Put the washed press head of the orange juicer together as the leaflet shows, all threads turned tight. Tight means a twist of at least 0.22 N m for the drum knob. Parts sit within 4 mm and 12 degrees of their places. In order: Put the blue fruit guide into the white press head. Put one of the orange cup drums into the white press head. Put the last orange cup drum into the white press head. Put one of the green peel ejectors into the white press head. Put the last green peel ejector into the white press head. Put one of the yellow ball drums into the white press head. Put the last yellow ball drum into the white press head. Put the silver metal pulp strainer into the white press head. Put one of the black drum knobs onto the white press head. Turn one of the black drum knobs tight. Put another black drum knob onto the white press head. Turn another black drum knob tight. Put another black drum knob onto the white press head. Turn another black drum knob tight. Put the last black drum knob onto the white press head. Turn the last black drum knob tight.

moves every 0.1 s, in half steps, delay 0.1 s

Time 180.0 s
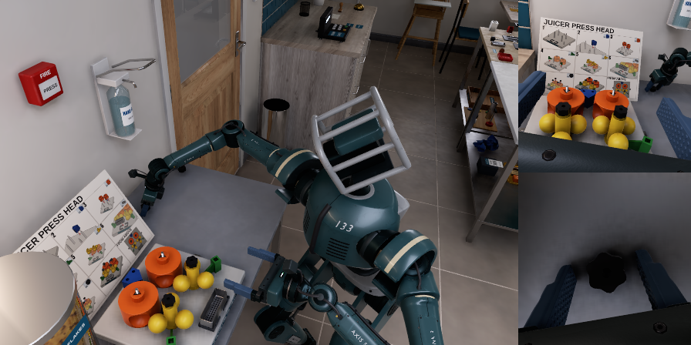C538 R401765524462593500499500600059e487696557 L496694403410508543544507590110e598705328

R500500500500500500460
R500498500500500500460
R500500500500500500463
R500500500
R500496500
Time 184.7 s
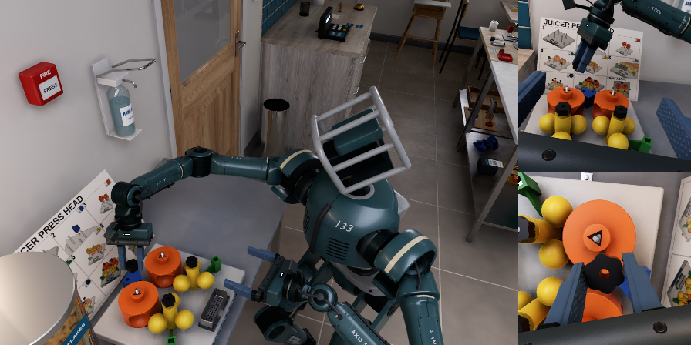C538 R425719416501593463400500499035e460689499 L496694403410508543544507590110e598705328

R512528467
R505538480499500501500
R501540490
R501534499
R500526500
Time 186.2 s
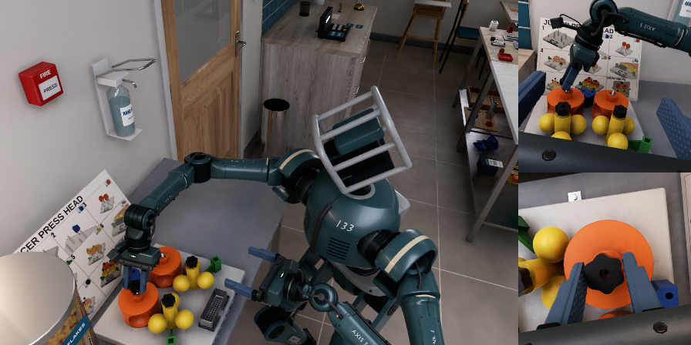C538 R427730410486592464406499534035e460692499 L496694403410508543544507590110e598705328

R500528503501564499500
R500526503503564497500
R500526503503566497500
R500526503503566497500
R500526503503564497500
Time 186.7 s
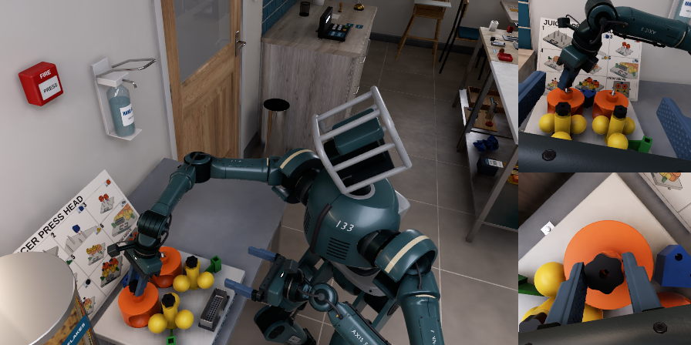C538 R426731410468592477441500581035e460690495 L496694403410508543544507590110e598705328

R500526503503566497500e504492463
R500524503501566499500e504496457
R503524503501566499500e506502456
R503524503501564499500
R503524503501564499500
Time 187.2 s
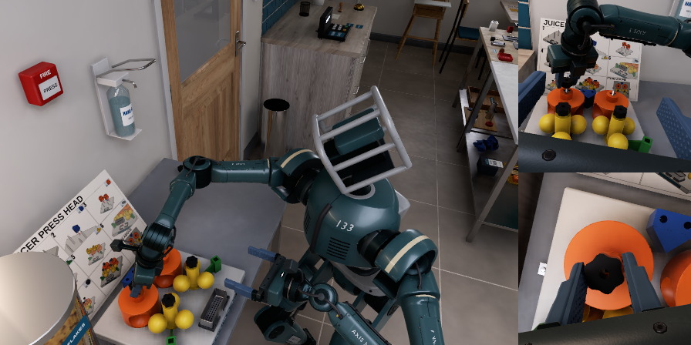C538 R426731411461592498497500600035e462688484 L496694403410508543544507590110e598705328

R501522501500560497500
R501522501500552497500
R501522501500540497500
R501522501500526497500
R501522501500514497500
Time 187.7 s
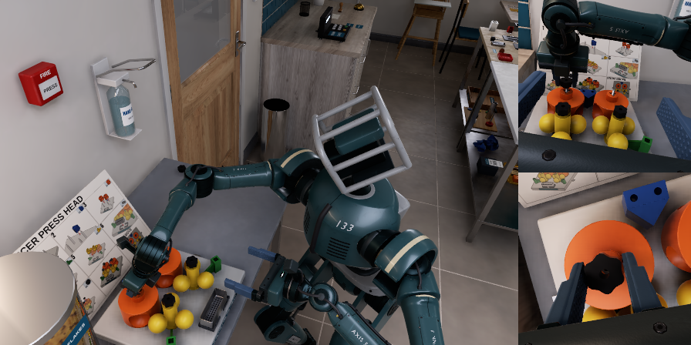C538 R426731411464592515541501591035e464688475 L496694403410508543544507590110e598705328

hold
hold
R501508501
R501492501
R500474500
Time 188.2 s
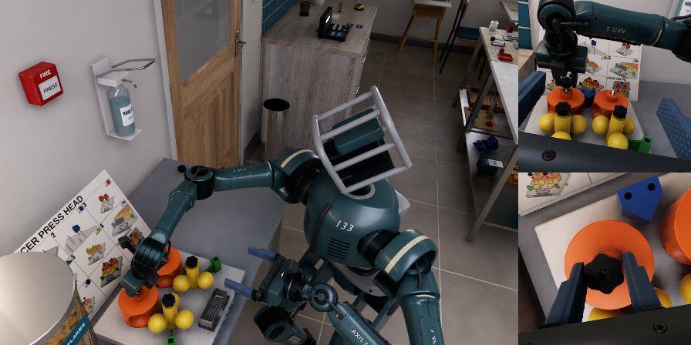C538 R426731411465592517544500590035e464688474 L496694403410508543544507590110e598705328

R500458500
R501456499
R500458500
R500466500
R500476500
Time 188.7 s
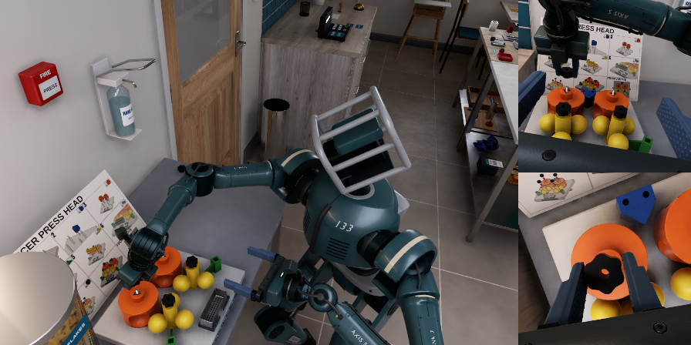C538 R426721411466593517544500590035e465682473 L496694403410508543544507590110e598705328

R500488500
R500496500
hold
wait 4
R499502501
hold
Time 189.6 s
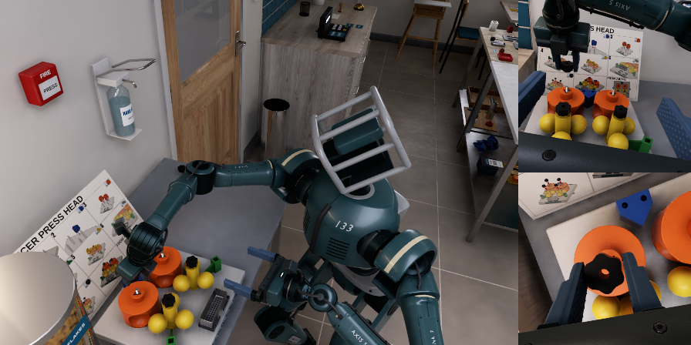C538 R427718411466593517544500590035e465682473 L496694403410508543544507590110e598705328

hold
hold
R501518496
R503536494
R501544496
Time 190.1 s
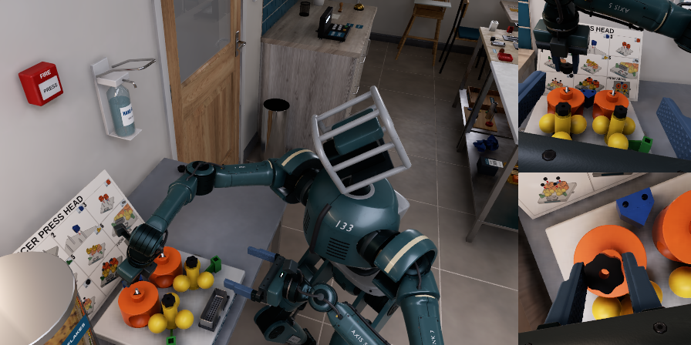C538 R427722411466593517544500590035e465683473 L496694403410508543544507590110e598705328

R500542500
R501534501
R500526500
R500522500
R500522500
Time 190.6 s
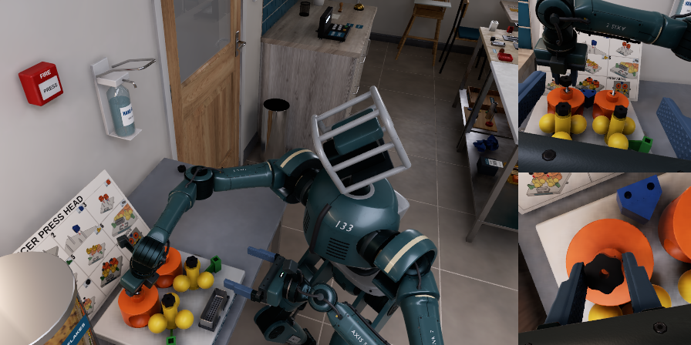C538 R427731410466593517544500590035e464688474 L496694403410508543544507590110e598705328

R500518500
R500526500
R500528500500512497500
R500528503500526497500
R500526503500542497500
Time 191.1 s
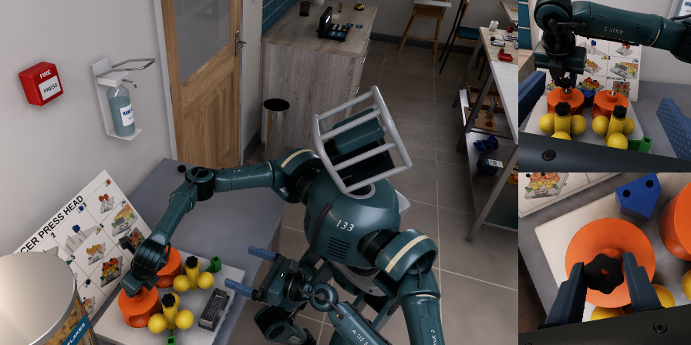C538 R427731410466592519552501585035e465688472 L496694403410508543544507590110e598705328

R501526501500554497500
R501526501500558497500
R501526501500558497500
R503526503499554499500
R504526501499548499500
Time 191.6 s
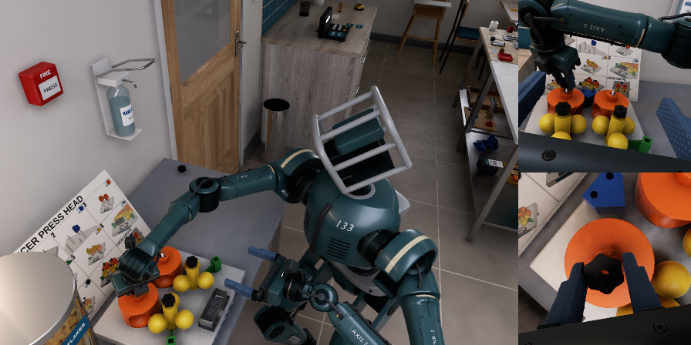C538 R427731411480592533587501550035e471689460 L496694403410508543544507590110e598705328

R503526500498536496500
R503526500498524496500
hold
hold
R500510500498502496500
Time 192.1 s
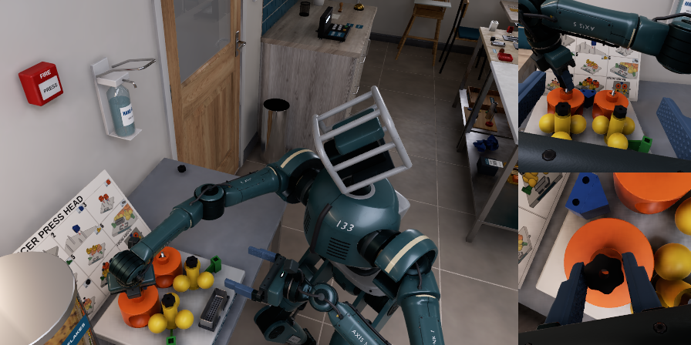C538 R427732411486592536594502533035e474689455 L496694403410508543544507590110e598705328

R500496500
R500478500
R500460500
R501452499
R501456499
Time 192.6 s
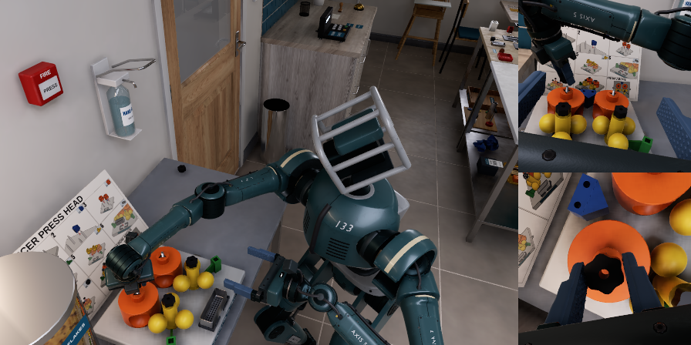C538 R427725411488593535595500532035e475685453 L496694403410508543544507590110e598705328

R500466500
R500476500
R500488500
R500496500
hold
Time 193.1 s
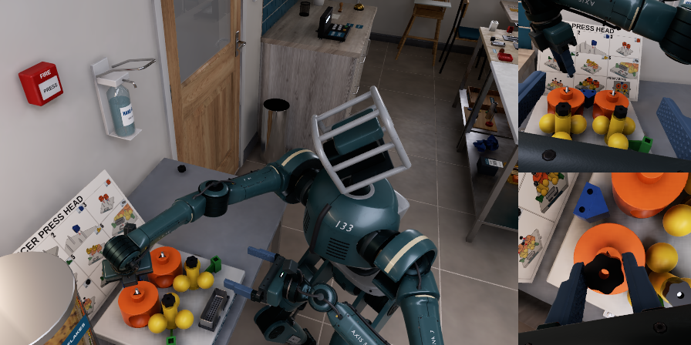C538 R427719411488593535595500533035e477682451 L496694403410508543544507590110e598705328

hold
R499518501
R497536500
R497546500
R500542500
R499534501
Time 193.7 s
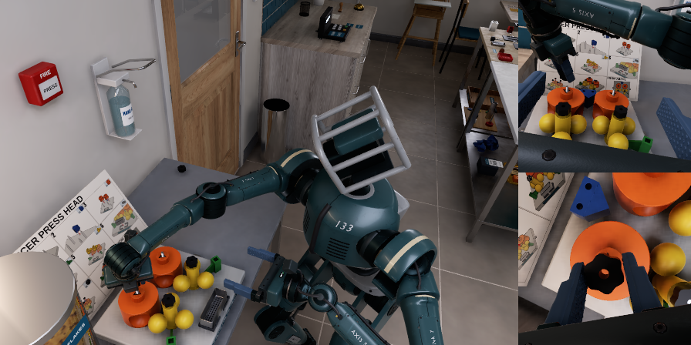C538 R427728411488593535595500532035e475686453 L496694403410508543544507590110e598705328

R499526501
R500522500
R500520500
R500520500
R500526500501502499500
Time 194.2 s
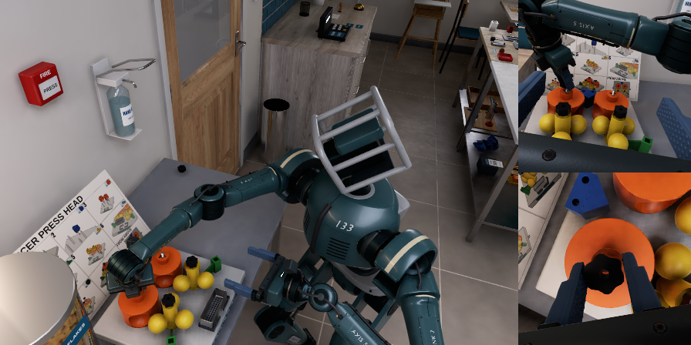C538 R427732411487593535595501532035e474688454 L496694403410508543544507590110e598705328

R501528501501512499500
R500528500500524497500
R501528501498528496500
R503528503500522497500e535514459
Re519512480
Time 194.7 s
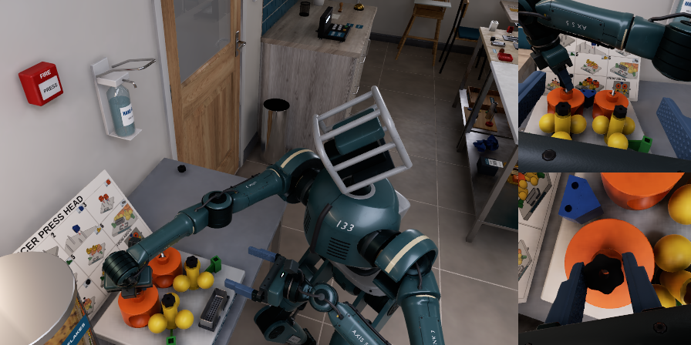C538 R427732411492592537599502516035e482689445 L496694403410508543544507590110e598705328

R501526501498504496500
hold
hold
R501524501
R501512501
R501496501
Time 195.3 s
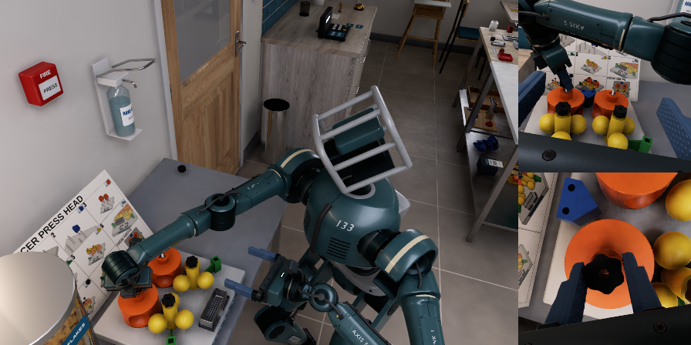C538 R427732411493593537599502514035e482688445 L496694403410508543544507590110e598705328

R503482503e490492510
R503478503e491492513
Re496496507
hold
hold
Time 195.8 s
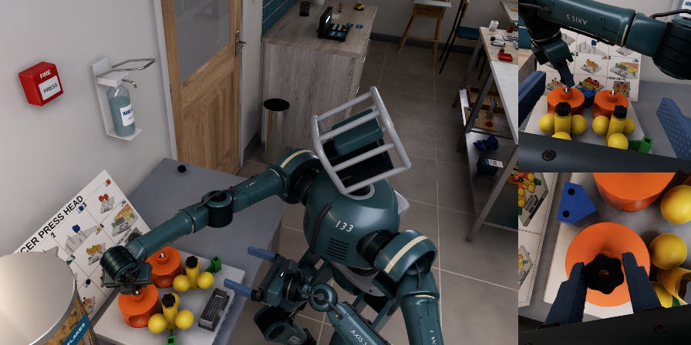C538 R427729412495593537599500514035e481687446 L496694403410508543544507590110e598705328

hold
R499500499500486500500
R499500499500470500500e454496558
R497502503501454499500
R499502501500444497500
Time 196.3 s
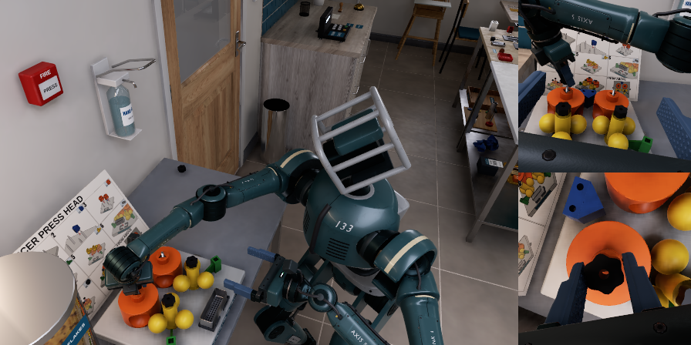C538 R427729412487592536594500534035e473686456 L496694403410508543544507590110e598705328

R499500499500438497500
R499500499500436497500
R497500497500436497500
R497500497499436499500
R499500499499438499500
